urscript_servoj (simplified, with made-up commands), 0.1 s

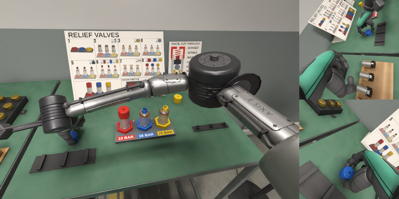R joints 99 13 -102 97 51 -74 88, 511 80 21, 0 0 -100, 100 9 0, 32, tips 15 22 124, 24 70 125, 6 69 125, -10 40 65, -22 39 59. L joints 116 75 -101 86 122 -71 -51, 521 361 152, 0 0 -100, -51 86 0, 13, tips 17 -27 107, 17 -67 108, 6 -43 74, -10 -41 66, -22 -40 59. Torso joints 222. Base. Head -22 31. Camera 150 -33 433, 71 -32 -63, -37 -93 6
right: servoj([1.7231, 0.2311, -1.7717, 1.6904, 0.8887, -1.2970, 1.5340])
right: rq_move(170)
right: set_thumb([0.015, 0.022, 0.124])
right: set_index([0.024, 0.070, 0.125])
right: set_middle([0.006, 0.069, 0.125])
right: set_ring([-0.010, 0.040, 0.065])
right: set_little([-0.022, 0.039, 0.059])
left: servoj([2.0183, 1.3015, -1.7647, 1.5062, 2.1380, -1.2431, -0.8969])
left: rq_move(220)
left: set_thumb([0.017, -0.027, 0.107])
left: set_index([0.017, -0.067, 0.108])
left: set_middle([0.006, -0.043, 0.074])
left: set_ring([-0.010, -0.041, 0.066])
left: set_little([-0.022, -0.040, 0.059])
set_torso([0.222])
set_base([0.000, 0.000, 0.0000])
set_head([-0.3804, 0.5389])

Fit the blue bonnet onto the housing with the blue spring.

right: servoj([1.7250, 0.2329, -1.7698, 1.6920, 0.8909, -1.2957, 1.5287])
right: rq_move(213)
right: set_thumb([0.016, 0.042, 0.119])
right: set_index([0.023, 0.060, 0.123])
right: set_middle([0.006, 0.060, 0.122])
right: set_ring([-0.010, 0.040, 0.063])
right: set_little([-0.021, 0.039, 0.057])
left: set_middle([0.006, -0.044, 0.073])
left: set_ring([-0.010, -0.041, 0.065])
set_base([0.000, 0.000, 0.0002])
set_head([-0.3780, 0.5388])
